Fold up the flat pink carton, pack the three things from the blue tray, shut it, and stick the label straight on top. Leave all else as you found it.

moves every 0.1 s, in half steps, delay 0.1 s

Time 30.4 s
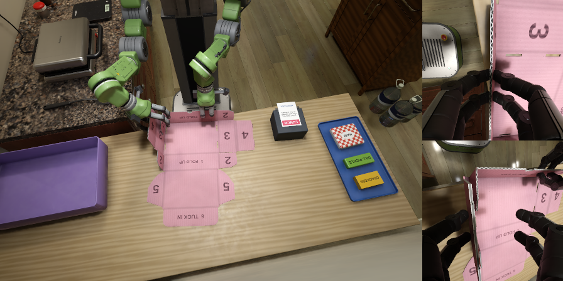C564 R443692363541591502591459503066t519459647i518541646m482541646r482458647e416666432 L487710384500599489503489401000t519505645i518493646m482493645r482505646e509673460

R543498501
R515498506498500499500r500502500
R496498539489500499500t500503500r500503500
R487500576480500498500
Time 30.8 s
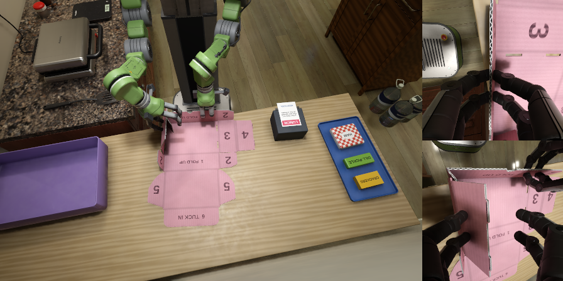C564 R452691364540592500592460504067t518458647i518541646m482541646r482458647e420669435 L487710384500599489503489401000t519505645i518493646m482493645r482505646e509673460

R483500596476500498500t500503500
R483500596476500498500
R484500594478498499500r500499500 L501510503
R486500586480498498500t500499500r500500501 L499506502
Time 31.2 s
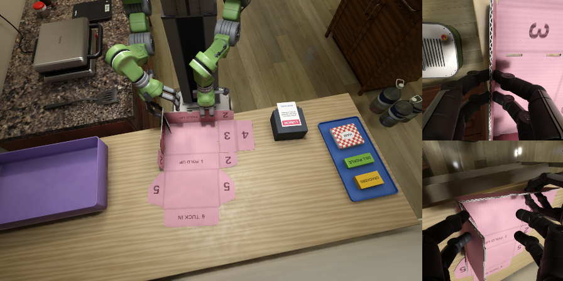C564 R449691381541590485591461510065t518460647i518541646m482541646r482459647e418678453 L487710384500599489503489401000t519505645i518493646m482493645r482505646e509673460

R490502554487500499500r500501500
R495502520496500500500r500501500
Rr500500499
Rr500499500
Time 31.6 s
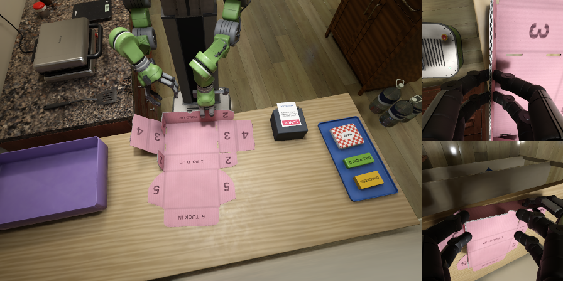C564 R447691393541588476591461515065t518460647i518541646m482541646r482460647e416684468 L487710384500599489503489401000t519505645i518493646m482493645r482505646e509673460

Rr500499500 L501506503
R499500502
hold
R498500503
hold
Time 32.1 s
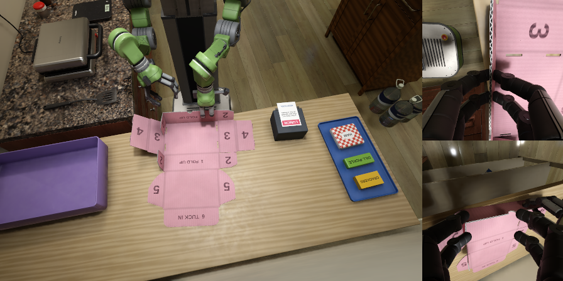C564 R447691393541588476591461515065t518460647i518541646m482541646r482459647e416683468 L487710384500599489503489401000t519505645i518493646m482493645r482505646e509673460

hold
R502500501
hold
R501498498498490503500t500506500i500494500m500494500r500506500 L498506503t500484491i500526485m500524486r500474485
R504496493496472511500t500511500i500489500m500489500r500511500 L494502506t500501500i500501500m500501500r500499500
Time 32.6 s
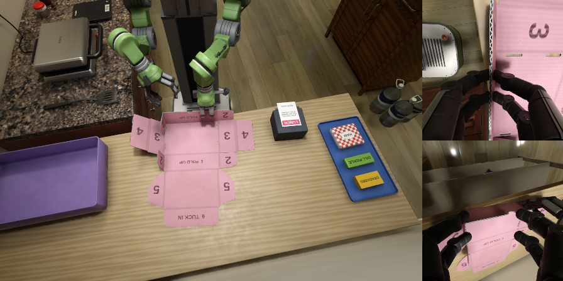C564 R447691393541588477591461515065t518460647i518541646m482541646r482459647e416683468 L487710384500599489503489401000t519505645i518493646m482493645r482505646e509673460

R508496491495458518500t500512500i500488500m500488500r500512500 L492500507i500499500m500499500r500501500
R508496491494454519500t500512500i500488500m500488500r500512500 L490498506500498500500t500501500i500499500m500499500r500501500
R507496492494454519500t500505500i500488500m500489500r500512500 L493486505t500501499i500499499m500499499r500501499
R507494492491454520500t500506500i500495500m500495500r500505500 L496464503t500502499i500499499m500499499r500502499
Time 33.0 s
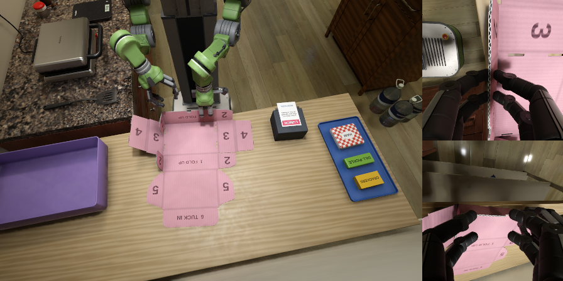C564 R448691391536592485586474544038t518474647i518528646m482528646r482472647e417675463 L485710385500599490504490401001t519508645i518490647m482490646r482508647e509673460

R508494493492454518500t500504500i500495500m500495500r500505500 L500450504501494503500t500510501i500491500m500491500r500511500
R508494493492454518500t500505499i500496499m500495499r500505499 L506452506504484505500t500516502i500484500m500484501r500517500
R508496493492456518500t500511496i500485495m500485495r500516495 L513464510507468508500t500520502i500481500m500480501r500520500
R509496491494456519500t500502499i500498499m500498499r500503499 L518478513510452515500t500520501i500481500m500480501r500519500
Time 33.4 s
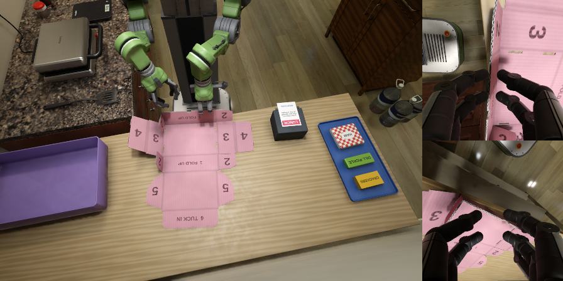C564 R449690389528595490571486569028t518478647i518522646m482522646r482478647e419669461 L485701385499600490510491401017t519516646i518484647m482484646r482516647e508668459

R509496491494454519500t500498501i500502501m500503501r500497501e511478481 L520486513513442519500t500519500i500482500m500481500r500519500
R509498491492454518500m500507503e512486484 L522492514512438520500t500512500i500487500m500488500
R508500493492454518500e512490486 L522496517512438520500
R508500493492456518500e512494486 L522498517513438519500
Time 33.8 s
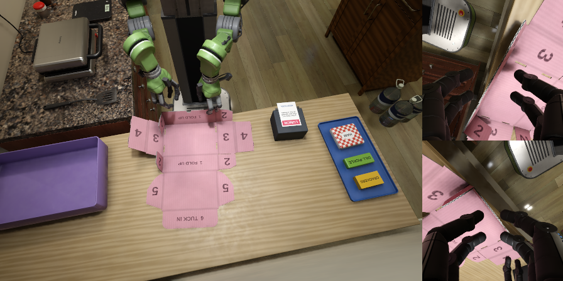C564 R451690387517598493545499589024t518480646i518519646m482520646r482481646e421663457 L489698388489599496549502413061t519540647i518463647m482462647r482538647e511668459

R507504492492456518500e512496491 L522496517513438519500
R506508494492458518500e510498494 L522496517513438519500
R506516497494464515500e510510494 L521498519512436520500e508502511
R505528496495470513500 L520498518512436520500
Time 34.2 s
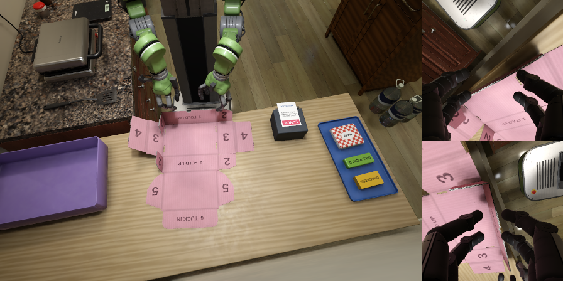C564 R452691385506599491513508599025t518479647i518520646m482521647r482479647e423662455 L494697391476597496581518445066t519541647i518460646m482460647r482541646e514670463

R504540497497478510500e503512499 L520498518512438520500e508518527
R503552499497488505500e500502504 L521498516513438519500e506512531
R499562502e496502511 L517498514510452515500e502508524
R498564503 L507498508505476507500
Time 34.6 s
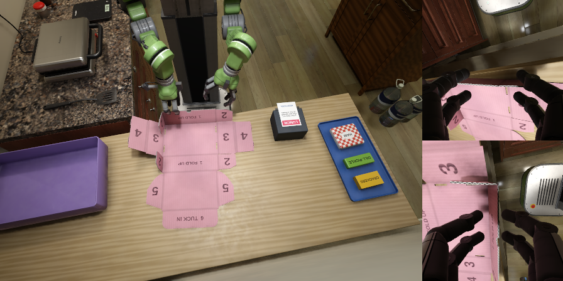C564 R453699384500600490496510599025t518479647i518520646m482521647r482479647e424664456 L498697395465593490593534489066t519541647i518460646m482460647r482541646e515673469

R498550503
R499524502
hold
hold
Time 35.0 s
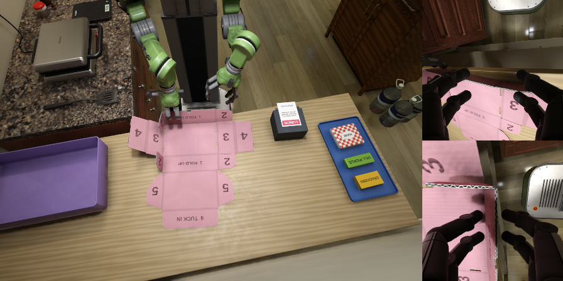C564 R453710384500599489496511599025t518479647i518520646m482521647r482479647e423668459 L499697395463592489593538500066t519541647i518460646m482460647r482541646e515674471

hold
hold
hold
L500498504
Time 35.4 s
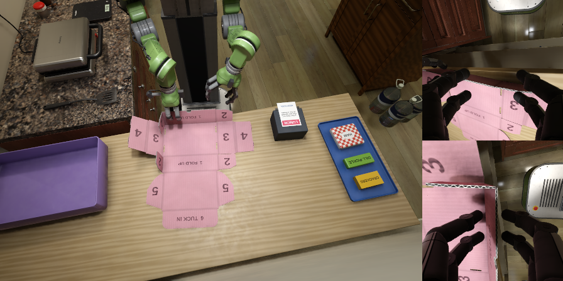C564 R453710384500599489496511599025t518479647i518520646m482521647r482479647e423668459 L499697395463592489593537500066t519541647i518460646m482460647r482541646e515674471

hold
R501498503 L501498503
hold
hold
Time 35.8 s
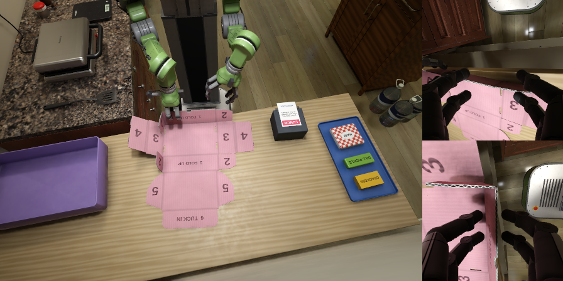C564 R453709384500599489496511599025t518479647i518520646m482521647r482479647e423668459 L499696396463592489593537500066t519541647i518460646m482460647r482541646e515674471

R493500501t500503500i500498500m500497500r500503500 L494498499
R488502500t500505500i500496500m500495500r500505500 L489498496
R491502500m500495500
Rt500505500i500496500m500495500r500505500
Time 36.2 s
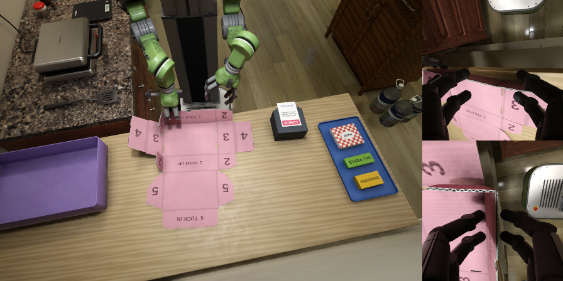C564 R451710384500599489496511599018t518483647i518518646m482517647r482483647e422668459 L498696395463592489593537500066t519541647i518460646m482460647r482541646e515674470

Rt500505500i500496500m500495500r500505500 L499498502
Rt500505500i500496500m500495500r500505500
Rt500505500i500496500m500495500r500505500
Rt500505500i500496500m500495500r500505500 L499500502
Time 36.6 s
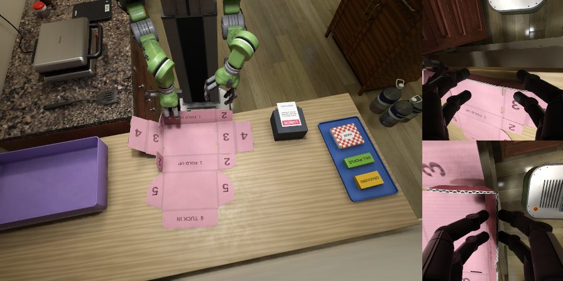C564 R451710384500599489496511599010t518488647i518514646m482513647r482487647e422668459 L497696395463592489593537500066t519541647i518460646m482460647r482541646e515674470

Rt500505500i500496500m500495500r500505500
Rt500505500i500496500m500495500r500505500
R499500502t501500500i500496500m500499499r500505500e502508497
R499502502t500501500i500499500m500497499r500501500
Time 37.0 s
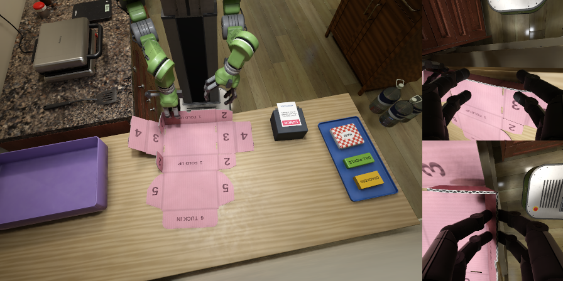C564 R451710384500599489496511599001t518493647i518510647m482509648r482492647e422668459 L497696395463592489593537500066t519541647i518460646m482460647r482541646e515674470

Rt500514493i500482491m500479489r500519490
R499502502t500526484i500466477m500463476r500534476
Rt500533476i500456465m500454462r500543463
Rt500531477i500457466m500455463r500542465
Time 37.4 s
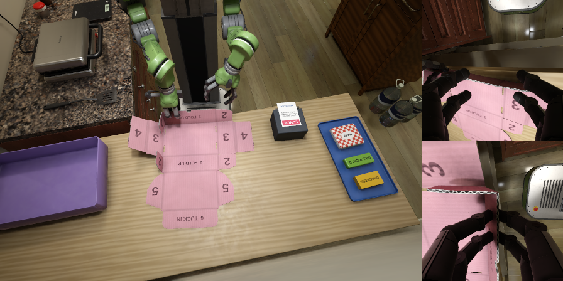C564 R451710384500599489496511599000t518495646i518508646m482508646r482495645e423670459 L497696395463592489593537500066t519541647i518460646m482460647r482541646e515674470

Rt500530478r500541467
Rt500529479r500540467
L500508500503500502500e501496498
R499502502 L504540493512500511500e503506486
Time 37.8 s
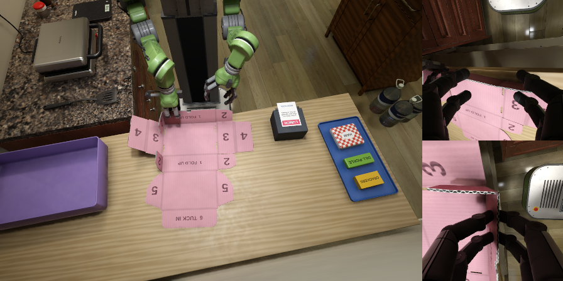C564 R451710384500599489496511599000t518496645i518508645m482508646r482496645e422670459 L497697395463592489593538500066t519541647i518460646m482460647r482541646e515674470

L510562483518500517500
R500504500 L518544469512500511500
L517516457504500505500
L507502451
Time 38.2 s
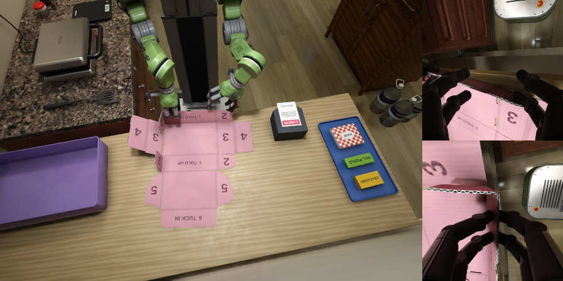C564 R451710384500599489496511599000t518496645i518509645m482507646r482495645e423670459 L500706390455589498589545504066t519541647i518460646m482460647r482541646e517676464

L492498449
L477498455
L465498460
L457498467
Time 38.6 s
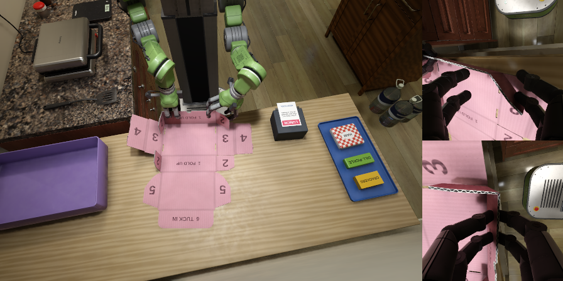C564 R451710384500599489496511599000t518497645i518509645m482507646r482495645e423670459 L497706380454589498589546504066t519541647i518460646m482460647r482542646e518675454

L453498474
L451498477r500498500
L448498482
L446498495
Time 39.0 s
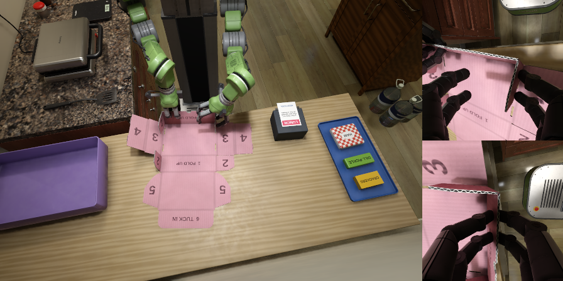C564 R451710384500599488496512599000t518497645i518509645m482507646r482495645e423670459 L488706373455589498589545504068t519544647i518460646m482460647r482541646e515676447

Rt500528480i500457465 L445498508t500496500
L449500522r500501500
L459500525t500496500
L477500517
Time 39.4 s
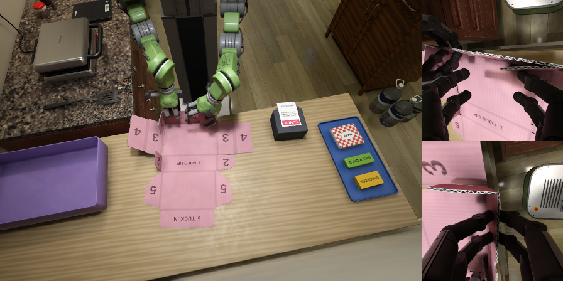C564 R451710384500599489496511599000t518496645i518508645m482507646r482495645e422670459 L476706375455589498589545503066t518542647i518460646m482460647r482541646e512678447

L494498499t500497499
Rm500456464r500540468 L505496471
L514494446499498497500
L526492434496500495500
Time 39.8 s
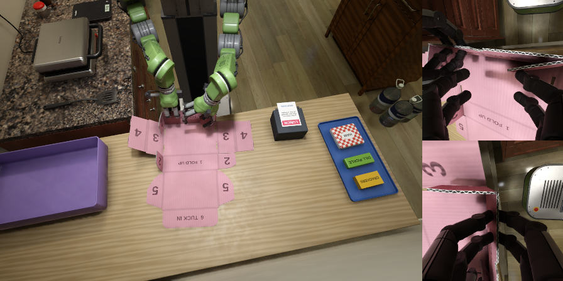C564 R451710384500599488495512599000t518496645i518508645m482508646r482496645e422670459 L475705372455589498589545503064t518539646i518460646m482460647r482541646e511678446

L538490432490500494500t500501500
L552490435481498494500t500502501
L555492444478498494500
L535494469486500497500
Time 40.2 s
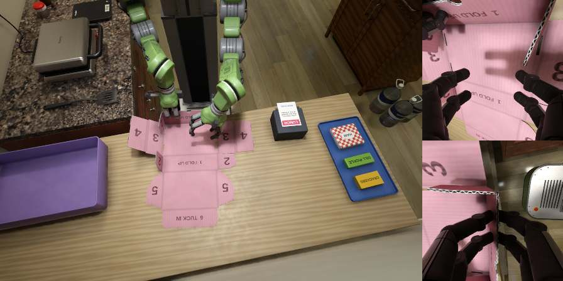C564 R451710384500599489495511599000t518496645i518508645m482507646r482496645e422670459 L486704356459590488591541499065t518541647i518460646m482460647r482541646e513674436

hold
hold
hold
hold
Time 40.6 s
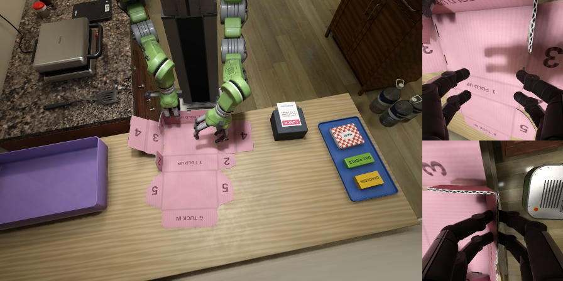C564 R451710384500599489495511599000t518496645i518508645m482507646r482496645e422670459 L487703355460590486591540498065t518541647i518460646m482460647r482541646e514674435

L499500502
L515496497499500502500
L551486487500500504500
L581478482499500506500
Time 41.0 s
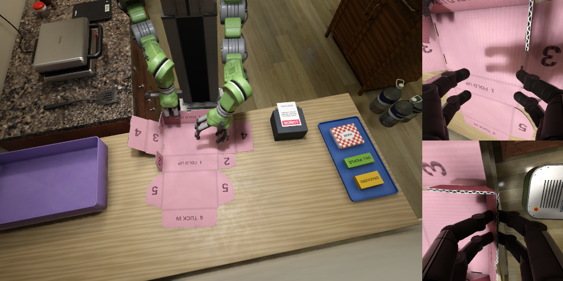C564 R451710384500599489495511599000t518496645i518508645m482507646r482496645e422670459 L490703354459590486591541498065t518541647i518459646m482460647r482541646e514674435

L592474478499502506500e541470475
R501496503t500529481m500455463r500540469e502502497 L585482472499502506500e540464470
R501482503 L574496454500500504500e538466457
R499468502 L555520446503500504500
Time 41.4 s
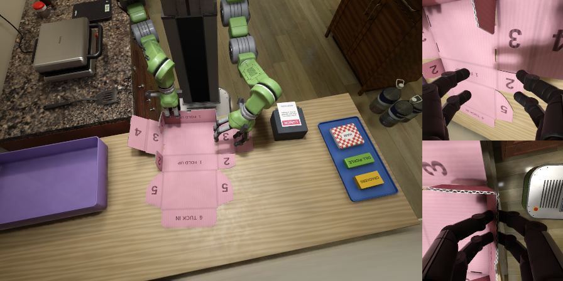C564 R451710384500599489495511599000t518496645i518508645m482507646r482495645e422670459 L508699348454588486589546497065t518541647i518459646m482460647r482541646e523669430

R499462502 L531540444506500501500
R499462502 L508558454512500500500
R498462503 L492568470519498499500
R498462503 L478558486517498498500e493488459
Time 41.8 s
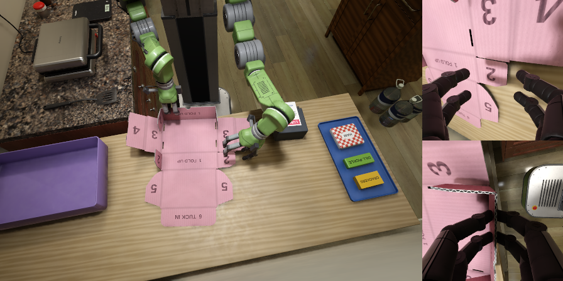C564 R452702384500599489496511599000t518496645i518508645m482507646r482495645e423666458 L514709337452588493588548500065t518541647i518460646m482460647r482541646e528663418

R498464503 L465530497e485506482
R498470503 L456506501501500498500
Rt500529480m500456464r500541467e501488494 L453498501e478516499
R499504502 L461498501e481514501
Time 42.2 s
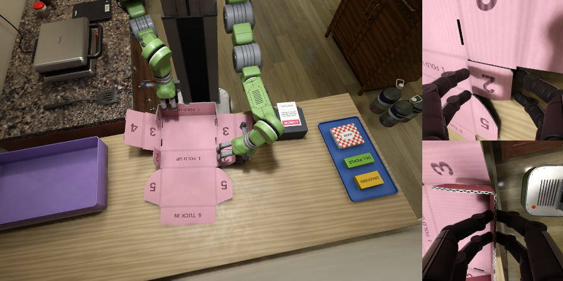C564 R451695384500599489496511599000t518496645i518508645m482507646r482495645e423662457 L507715335453588498588547503065t518541647i518459646m482460647r482541646e525662413

R499528502e502504497 Le491508500
R500542500 L495500502
R502548501 L498500503
R501546503 L494490503
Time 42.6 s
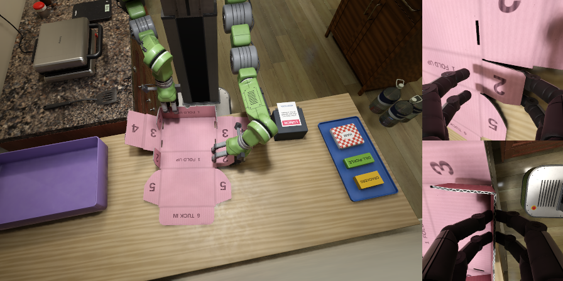C564 R451702384500599489496511599000t518496645i518508645m482506646r482495645e423664458 L503715335453588498588547503067t518542647i518459646m482460647r482541646e523664413

R500546504 L484468505496498500500
R498538503 L472454505493498496500t501498499
R499520502e501526494 L462454506488500493500e489498503
L454464504487500490500
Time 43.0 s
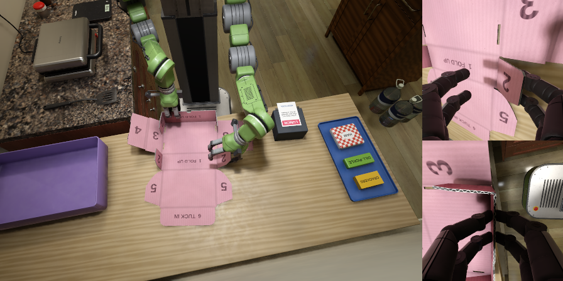C564 R451710384500599489496511599000t518496645i518508645m482506646r482495645e422669459 L499709335455589494589545502066t519541646i518459646m482460647r482541646e521665415

L446478502489498487500t500498500r500499500
L443492500494498485500
L442502497499500486500r500499500
L445514496505500487500
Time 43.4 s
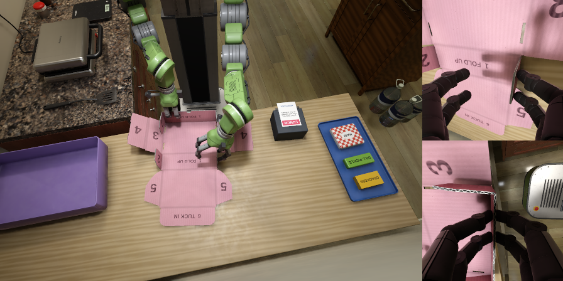C564 R452710384500599488496512599000t518496645i518508645m482506646r482495645e423671458 L487705335465593488594535500066t519541646i518460646m482460647r482541646e512666417

L447522496511498488500
L455530495512498491500
L463538497513500493500
L473536499511500497500
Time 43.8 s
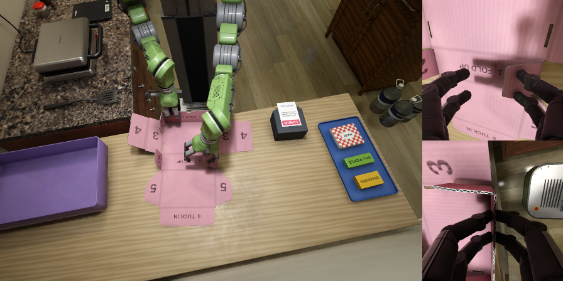C564 R452710384500599488496512599000t518496645i518508645m482506646r482495645e423671458 L477712334472596497596528503065t519540646i518459646m482460647r482541646e505661412

L488518500
L499502511t500501500
L503488531496500500500
L503482548494500499500
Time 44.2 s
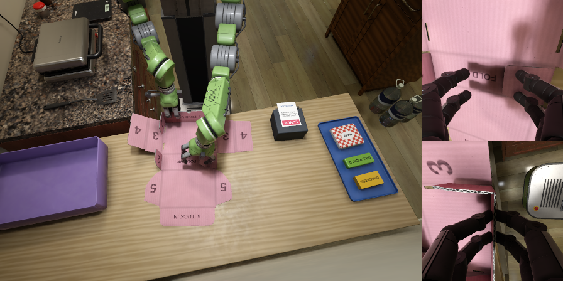C564 R452710384500599489496511599000t518496645i518508645m482506646r482495645e423671458 L476714336472596499596528504064t519540646i518459646m482460647r482541646e505661412

L506478554496500500500
L516478553494500503500
Rt499529480i501458467m501457465 L534478549493500508500
L550478546493502512500
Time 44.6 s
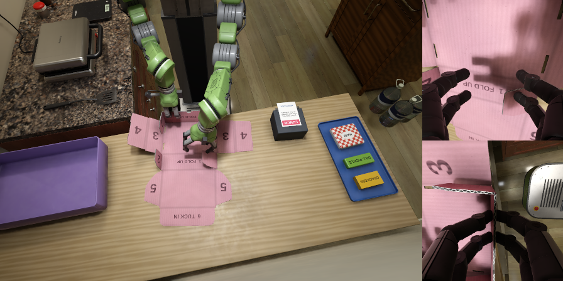C564 R452710384501599488496512599000t518496645i518508645m482506646r482495645e423671458 L478709347471596493596529502065t519540646i518459646m482460647r482541646e506670423

L563478542493502517500
L555482533494502515500
L530490517
L510498503
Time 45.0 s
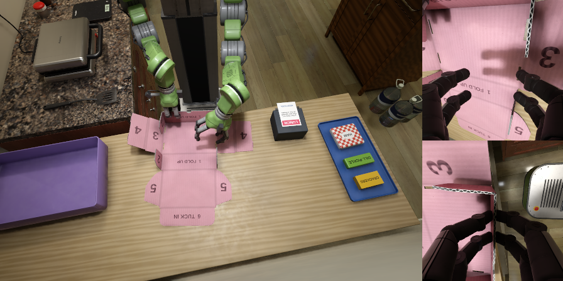C564 R452710384500599488496512599000t518496645i518508645m482506646r482495645e423671458 L489705354462592488592538500065t519540646i518459646m482460647r482541646e514675433

hold
hold
L499498502
L503496502
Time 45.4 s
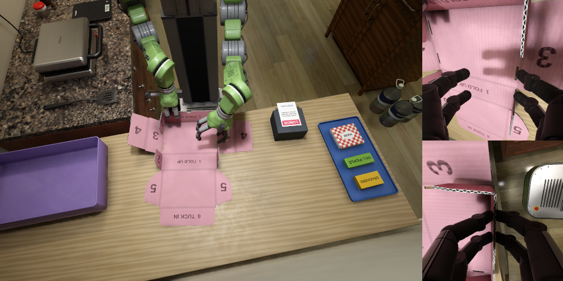C564 R452710384500599488496512599000t518496645i518508645m482506646r482495645e423671458 L490705354462592489592538500065t519540646i518459646m482460647r482541646e514675433

L539486504506502506500
Rt500529480i501458467m501457465r501542466 L581476507512504511500
L604472510513504514500
L609476513512502511500
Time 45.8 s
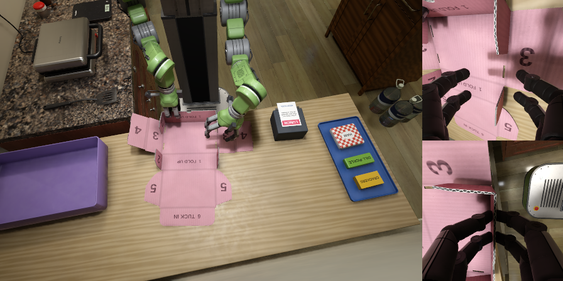C564 R452710384500599488496512599000t518496645i518508645m482506646r482495645e423671458 L501702356457590494590543500065t519540646i518459646m482460647r482541646e518672432

L606490523507502508500
R498508503 L602504530503502506500
R498492503 L595520535502500505500
R498472503 L585534532502500505500
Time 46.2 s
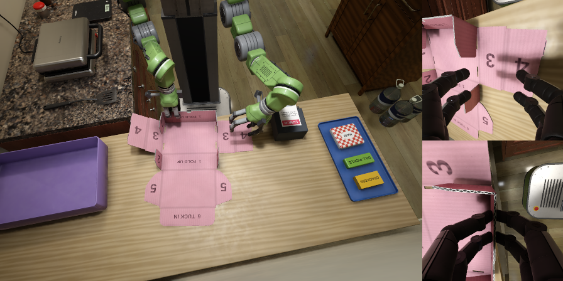C564 R451710384500599489496511599000t518496645i518508645m482506646r482495645e423671458 L523700361450587499587550501065t519540646i518459646m482460647r482541646e529666432

R499456502 L550558526502500505500e521514516
R499454502 L509572517501500507500
R496468503e503488490 L476554510e499524506
R496490503 L459518504499500502500
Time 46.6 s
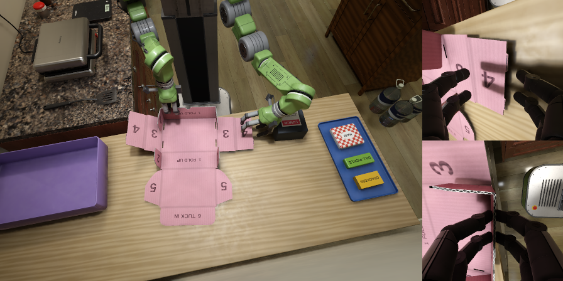C564 R452702384500599489496511599000t518496645i518508645m482506646r482495645e423667458 L532713365445584500584555502065t519540646i518459646m482460647r482541646e534669435

R497516501 L448500503
R498538503 L451498502
R499548502e498514503 L468498500e487518502
R501546503 L483498502
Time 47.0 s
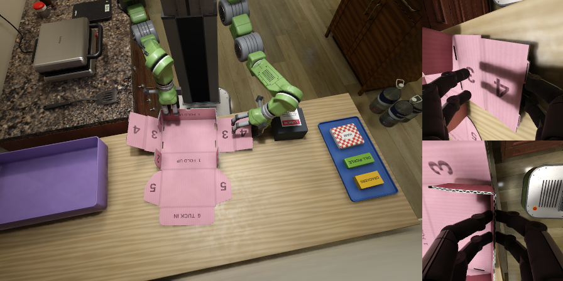C564 R451708384500599489496511599000t518496645i518508645m482506646r482495645e423670458 L522714365446584499584554501067t519542646i518459646m482460647r482541646e529673438

R501530503 L481492501
R500514504 L469480501t499499501
L463462500499500497500
L462446499500500496500t499498501
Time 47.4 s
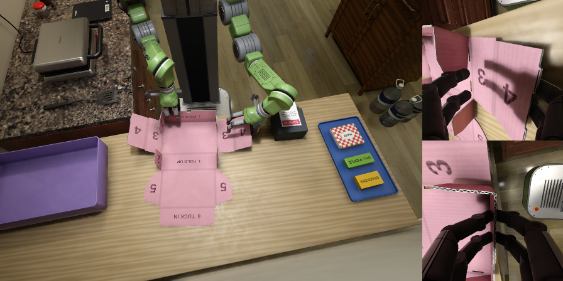C564 R451710384500599488496512599000t518496645i518508645m482506645r482495645e423671459 L516710366446584499584554501067t518542647i518459646m482460647r482541646e527673438

L457438499500500491500t500498500
L450442499501500487500
L444448498502500485500
Re502516497 L438454500501500487500e468462500
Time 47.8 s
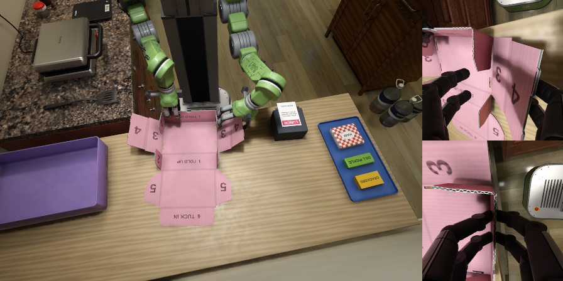C564 R451710384500599488496512599000t518496645i518508645m482506645r482495645e423671459 L508699365453588499588547501066t518541647i518459646m482460647r482541646e524669438

L434462499500500491500e470468499
L431472500499500493500e472482496
L427484500t500498499e471494495
L429492499e472502496
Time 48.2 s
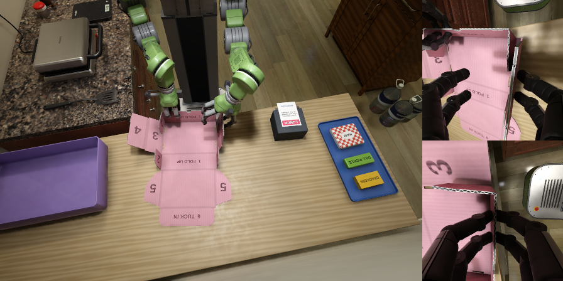C564 R451710384500599488496512599000t518496645i518508645m482506645r482495645e423672458 L493692365459591499591541501066t518541647i518459646m482460647r482541646e517663437

L454496500500500500500e481504496
L483498497e493502496
L500498475496500503500t501497500
L509500448492500502500
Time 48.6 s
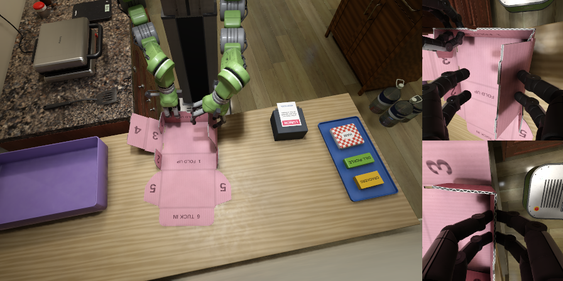C564 R451710384500599488496512599000t518496645i518508645m482506645r482495645e423672458 L486691364460591499591540501066t518542646i518459646m482460647r482542646e513663436

L510498432488500500500
L510498430487500499500t500498500
L511498431487500499500
L510500432487500499500
